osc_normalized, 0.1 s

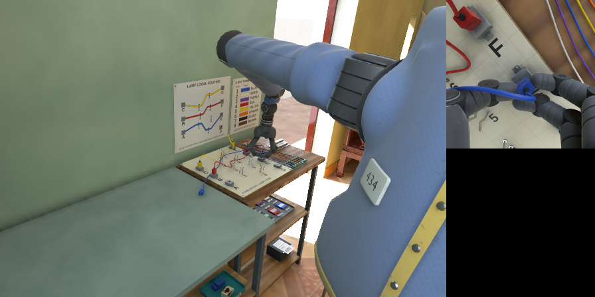R 57 -1099 40, 4 -5 -100, -100 2 -4, 2, tips 0 -14 158, 15 21 161, -15 0 157. Base. Camera 399 287 684, -10 -91 -40, -100 9 5

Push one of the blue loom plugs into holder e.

[0.000, 0.000, -0.004, 0.000, 0.000, 0.000, 1.00, 0.000, 0.000, 0.000, 0.000, 0.000, 0.000, 0.000, 0.000, 0.000, 0.000, 0.000, 0.000]
